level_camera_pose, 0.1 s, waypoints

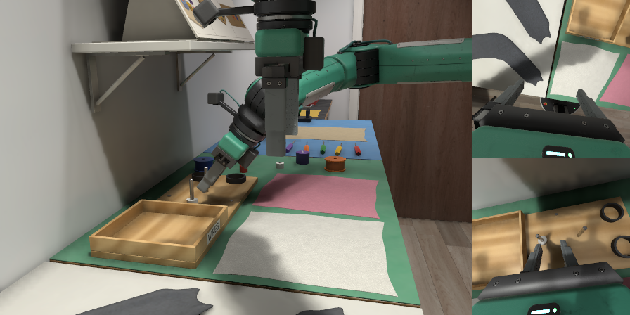R -62 256 819, -59 80 15, 25 1 97, 39. L 56 99 506, 0 100 0, 24 0 97, 110. Base. Camera 313, 0 24 97, 100 2 0
R485564455441580515525501597039 L514525376500600500524500597110 B500500500

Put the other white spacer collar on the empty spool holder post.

R494560470441580514525501597041 L514525377500600500524500597110 B500501500
